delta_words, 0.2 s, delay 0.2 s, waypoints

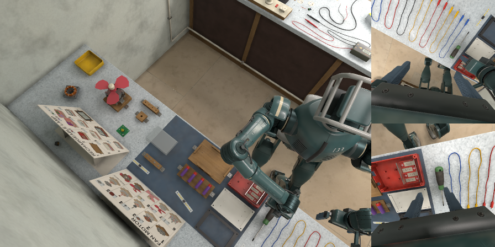R 401 1275 124, -1 100 0, 80 0 -60, 52. L 571 1093 52, 0 100 0, -92 0 40, 110. Base. Camera 1422, 0 92 40, 100 0 0

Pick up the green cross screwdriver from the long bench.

R right 12 down 53 near 28 cw 3 L down 1 B500500500
